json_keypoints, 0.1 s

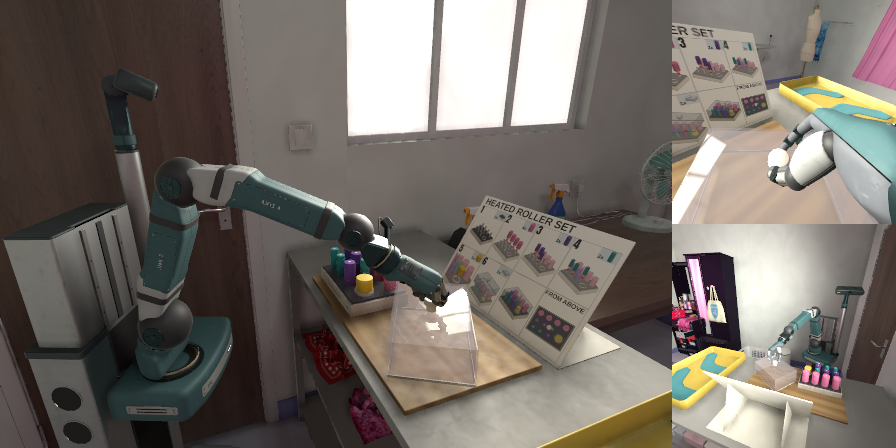R 659 14 132, 33 43 -84, 79 -61 0, 14, tips 14 27 124, 15 67 125, 6 45 63. Base. Camera 501 -704 550, -6 95 -32, 100 5 -2
{"arm": {"points": [620.1, -37.1, 233.3, 645.8, 24.5, 132.1, 672.8, 3.8, 132.1], "thumb": [13.8, 26.9, 123.7], "index": [15.2, 67.1, 124.9], "middle": [6.4, 44.7, 63.5]}, "base": [0.0, 0.0, 0.000]}

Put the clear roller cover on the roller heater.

{"arm": {"points": [631.0, -30.8, 246.6, 651.3, 19.8, 139.3, 668.6, 8.8, 139.3], "thumb": [17.4, 38.9, 120.7], "index": [16.5, 55.8, 122.3], "middle": [6.4, 44.7, 62.5]}}
